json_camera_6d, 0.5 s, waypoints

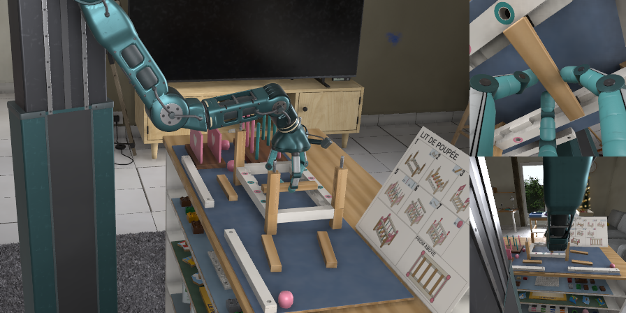R 139 69 1802, -3 95 31, -72 20 -67, 28, tips 0 -21 150, 22 13 152, -17 10 150. Base. Camera 795, 4 -93 -36
{"arm": {"position": [0.139, 0.069, 1.802], "rotation": [0.693, 0.245, -0.678, -0.720, 0.197, -0.665], "gripper": 0.028, "thumb": [0.000, -0.021, 0.150], "index": [0.022, 0.013, 0.152], "middle": [-0.017, 0.010, 0.150]}, "base": [0.000, 0.000, 0.000]}

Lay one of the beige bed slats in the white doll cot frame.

{"arm": {"position": [0.138, 0.082, 1.807], "rotation": [0.692, 0.247, -0.678, -0.721, 0.196, -0.664], "gripper": 0.013, "thumb": [0.000, -0.017, 0.149], "index": [0.011, 0.006, 0.148], "middle": [-0.010, 0.006, 0.147]}, "base": [0.000, 0.000, 0.000]}
